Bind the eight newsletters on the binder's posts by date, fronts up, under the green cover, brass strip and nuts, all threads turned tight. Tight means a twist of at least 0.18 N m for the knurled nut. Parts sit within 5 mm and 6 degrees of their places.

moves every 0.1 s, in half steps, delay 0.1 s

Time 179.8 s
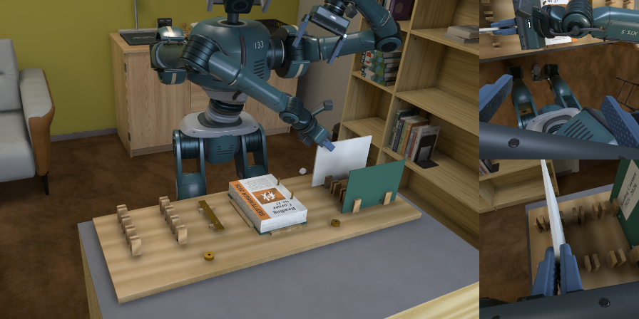C529 R578656557570565531543497410006e474584533 L558591576465591477408462491110e628585625

R441436471515502475500
R444446473519506474500
R453458477524510477500
R461468479529514480500
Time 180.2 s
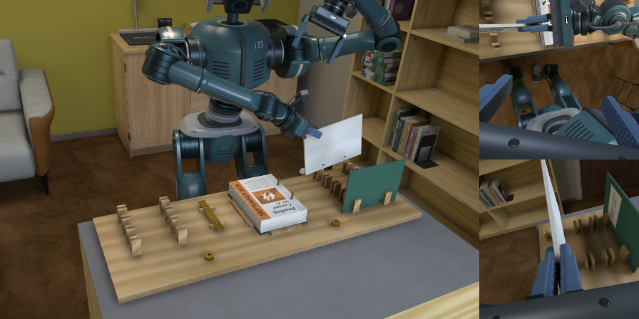C529 R565644551581546535539503408006e450593526 L558591576465591477408462491110e628585625

R467476480529516484500
R472482481528518488500
R472484483529518490500
R472486483531518490500
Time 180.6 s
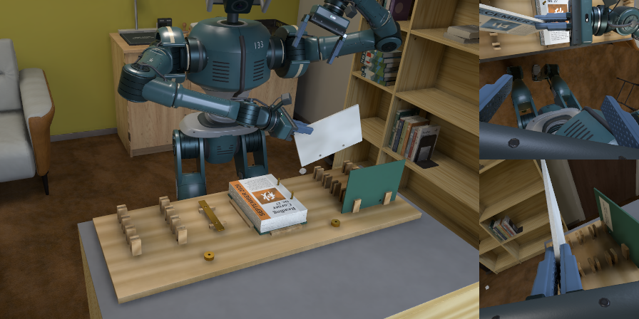C529 R558640548590530532527520406006e437605525 L558591576465591477408462491110e628585625

R472490483531516490500
R472492481531518490500
R470494482529518492500
R468496482529518492500
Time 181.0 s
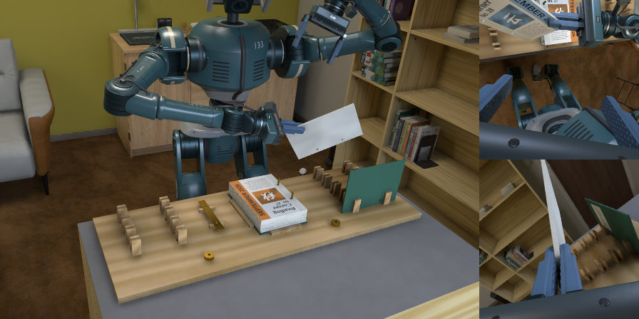C529 R552638544595517524516540410006e426616528 L558591576465591477408462491110e628585625

R467498480531518492500
R465502478531518494500
R465506478530518496500
R465510478528518496500
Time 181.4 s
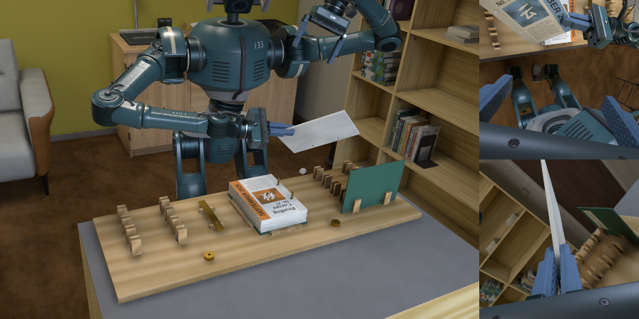C529 R545638540598509515507557418006e418623532 L558591576465591477408462491110e628585625

R465514480530520496500
R464518481530520498500
R464520481530520498500
R464522483528520496500
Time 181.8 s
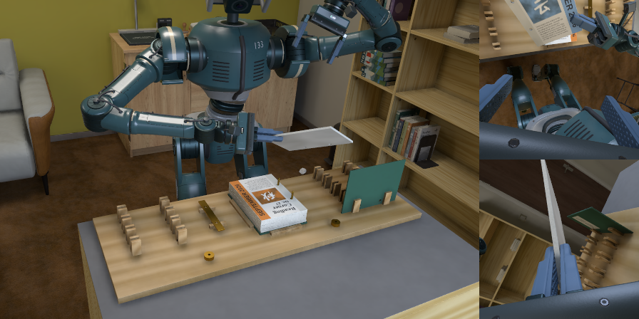C529 R536642535600506499495576435006e407633541 L558591576465591477408462491110e628585625

R463528487528520496500
R463530489528520498500
R464532491530522496500
R465534491530522496500
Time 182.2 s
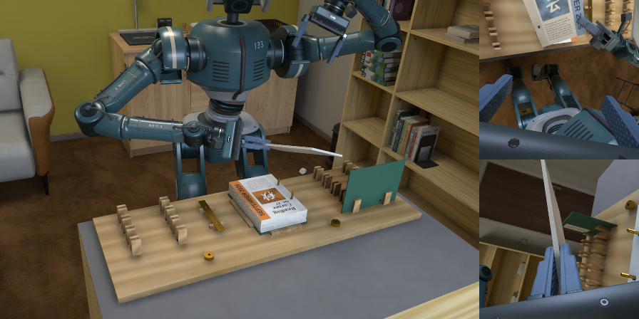C529 R528649532599506484488589455006e400643552 L558591576465591477408462491110e628585625

R466538493527520495500
R466538495527520493500
R466544495529520492500e483544567
R467546496529520492500
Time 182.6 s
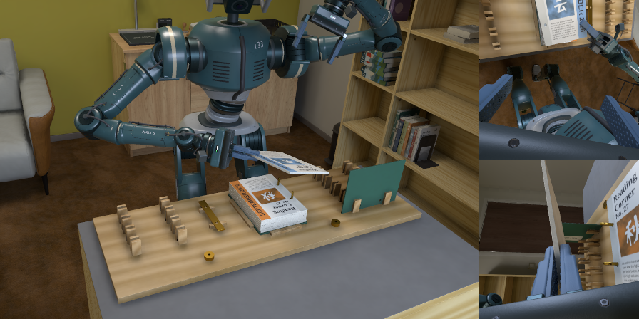C529 R520658531595507470486597478006e395652566 L558591576465591477408462491110e628585625

R467552498525516493500
R471554498517512495500
R477548498511508496500
R484536501
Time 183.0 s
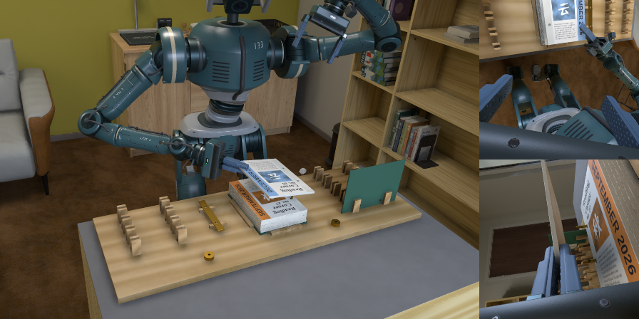C529 R514669531592508462489599494006e393659579 L558591576465591477408462491110e627585624

R492518502
R498506500
hold
hold
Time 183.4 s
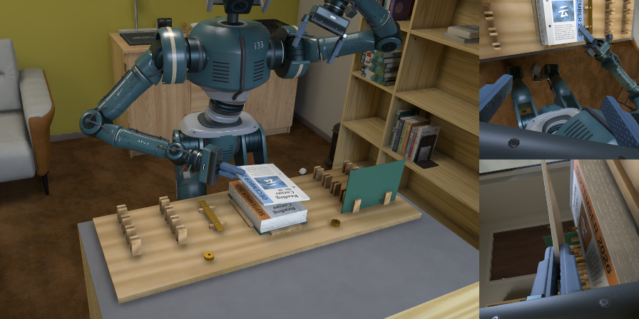C529 R513672531592508462489599494006e393660581 L558591576465591477408462491110e627585624

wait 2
R500506500
R500512500
R500516500502502498500
R500518500
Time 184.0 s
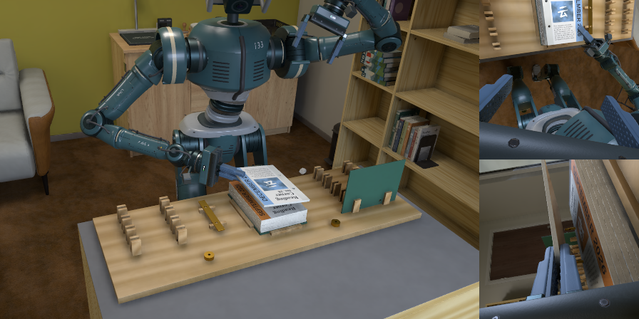C529 R513674531592508462489599495006e394661583 L558591576465591477408462491110e627585624

R500522500
R500526500
R500516500
hold
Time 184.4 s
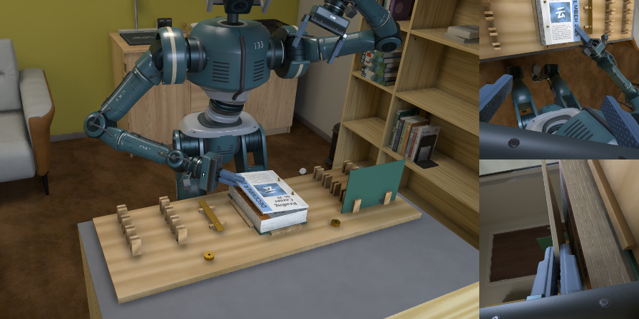C529 R513679531592508461489599495006e396663585 L558591576465591477408462491110e627585624

R500500500
hold
R500500500500500500513
hold
hold
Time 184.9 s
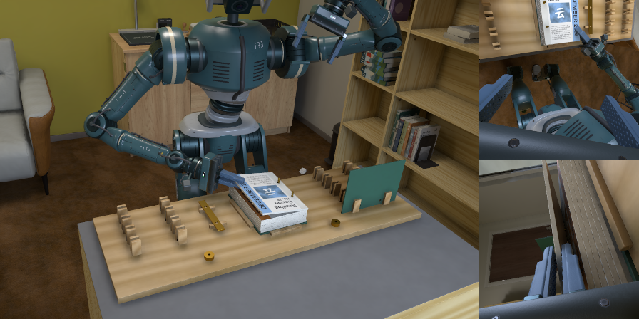C529 R513679531592508461489599495017e396663585 L558591576465591477408462491110e627585624

hold
hold
R498498500501500496500
R496494501504498491500
